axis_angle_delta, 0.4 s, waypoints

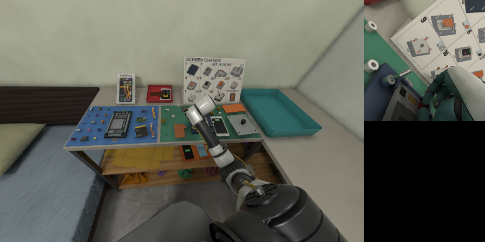R 522 -480 25, 3 -37 -93, 87 -45 21, 0, tips 18 34 106, 19 55 108, 7 44 66, -10 42 59, -22 41 54. Base. Head -32 40. Camera 132 -49 522, 55 -40 -73, -52 -85 7

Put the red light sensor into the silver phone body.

position: 0.0 0.0 0.0; gripper: 0.4; thumb: -0.1 -0.1 0.0; index: 0.0 0.5 0.0; middle: 0.0 -0.1 0.3; ring: 0.0 0.0 0.2; little: 0.0 0.0 0.2
base: 0.0 0.0 0.0
head: 0.2 0.0
